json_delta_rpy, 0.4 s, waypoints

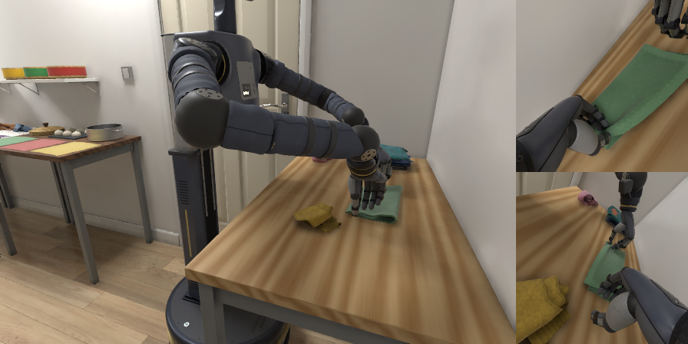R 495 -172 847, 1 4 -100, 18 98 4, 30, tips 15 25 125, 21 69 126, 4 69 126, -13 70 122, -27 72 109. L 526 88 828, -5 2 -100, -94 34 6, 9, tips 15 -36 124, 21 -60 125, 4 -61 125, -12 -61 121, -28 -62 109. Base. Camera 513 -878 1172, -36 87 -32, 93 38 -2

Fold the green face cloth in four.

{"right": {"position": {"x": 9.4, "y": -1.7, "z": 8.9}, "rotation": {"roll": 1.3, "pitch": -0.4, "yaw": 1.6}, "grip": 0.30, "thumb": {"thumb_x": 0.1, "thumb_y": -0.1, "thumb_z": 0.0}, "index": {"index_x": -0.4, "index_y": -0.6, "index_z": -0.4}, "middle": {"middle_x": -0.6, "middle_y": 0.4, "middle_z": -0.6}, "ring": {"ring_x": 0.1, "ring_y": -0.5, "ring_z": 0.0}, "little": {"little_x": 0.1, "little_y": 0.3, "little_z": 0.0}}, "left": {"position": {"x": 1.8, "y": 0.6, "z": 4.7}, "rotation": {"roll": -0.2, "pitch": -0.7, "yaw": -0.5}, "grip": 0.25, "thumb": {"thumb_x": -0.5, "thumb_y": 9.2, "thumb_z": 0.7}, "index": {"index_x": 0.1, "index_y": -6.7, "index_z": 0.2}, "middle": {"middle_x": 0.0, "middle_y": -6.3, "middle_z": 0.0}, "ring": {"ring_x": 0.0, "ring_y": -6.9, "ring_z": 0.0}, "little": {"little_x": 0.0, "little_y": -7.3, "little_z": 0.0}}, "base": {"forward": -0.1, "left": 0.0, "turn_left": 0.0}}
